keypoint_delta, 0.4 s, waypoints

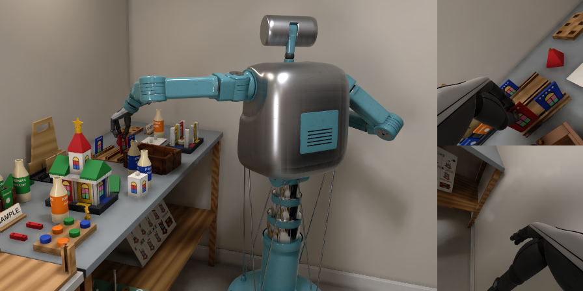R 495 664 2029, 4 100 -8, -49 9 87, 96, tips 15 -12 123, 21 106 124, 4 106 125. L -391 554 1778, 5 100 -1, 95 -5 -30, 0, tips 15 -38 124, 21 -53 126, 4 -53 125. Base. Camera 664, 1 31 95, 100 -4 0

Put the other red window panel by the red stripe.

R500500500 L519413519496501499496500499t501490496i500507497m500504498 B500500500
